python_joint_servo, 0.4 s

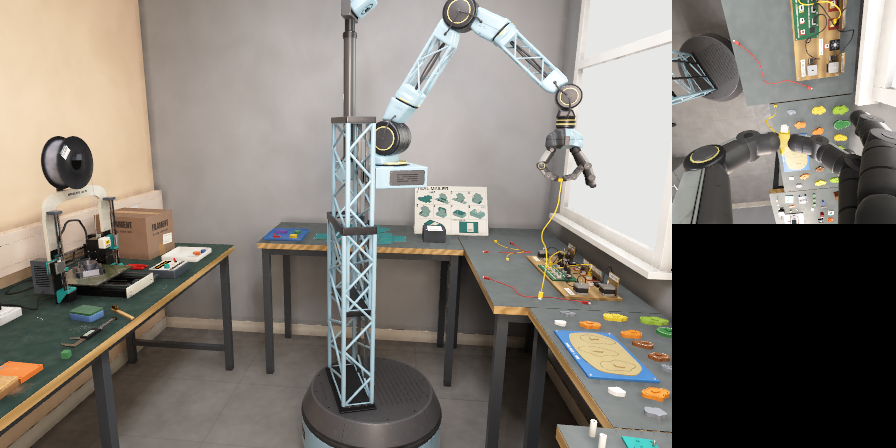R joints 41 26 5 108 -4 46 -5, 556 -372 443, 0 -1 -100, 88 -48 1, 8, tips 0 -17 157, 30 95 176, 0 15 159, -30 94 176. Torso joints 739. Base. Camera -506 -1774 635, 19 96 -21, 98 -19 0
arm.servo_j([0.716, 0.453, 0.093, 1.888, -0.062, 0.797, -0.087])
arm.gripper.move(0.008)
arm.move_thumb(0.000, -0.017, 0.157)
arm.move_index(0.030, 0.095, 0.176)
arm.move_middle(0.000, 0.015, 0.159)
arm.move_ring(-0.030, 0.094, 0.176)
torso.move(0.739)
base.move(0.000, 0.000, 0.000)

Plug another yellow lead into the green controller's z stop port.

arm.gripper.move(0.000)
arm.move_thumb(0.000, -0.011, 0.154)
arm.move_middle(0.000, 0.004, 0.154)
arm.move_ring(-0.030, 0.094, 0.177)
